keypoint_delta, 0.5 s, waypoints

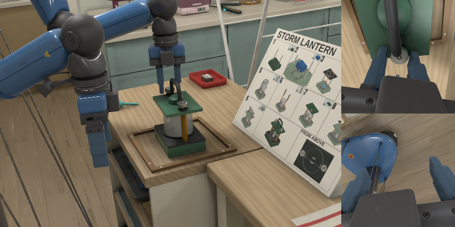R -165 379 720, 1 100 0, 10 0 -99, 94. L -33 396 1078, 0 100 0, -100 0 -1, 35. Base. Camera 539, -3 40 92, 100 8 0

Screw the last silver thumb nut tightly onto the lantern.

R501500500498500502497501501 L492500494541499470460499533 B500500500
